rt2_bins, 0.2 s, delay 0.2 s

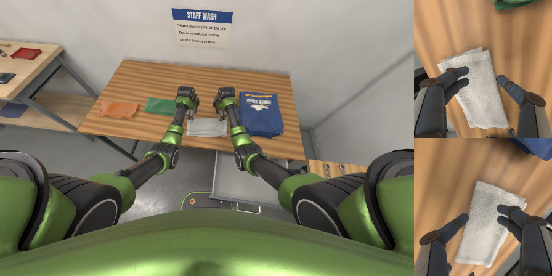R 659 -87 896, -13 -6 -99, -91 -39 14, 50, tips 0 -34 145, 12 33 146, -12 33 146. L 666 93 894, -13 6 -99, 91 -38 -14, 49, tips 0 34 146, 12 -33 147, -12 -32 147. Base. Head 0 63. Camera 98 0 1663, 45 0 -89, 0 -100 0

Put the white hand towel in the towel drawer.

0 129 125 117 128 128 126 154 128 128 128 128 128 128 128 128 128 129 126 117 128 129 125 155 128 128 128 128 128 128 128 128 128 128 128 128 128 128
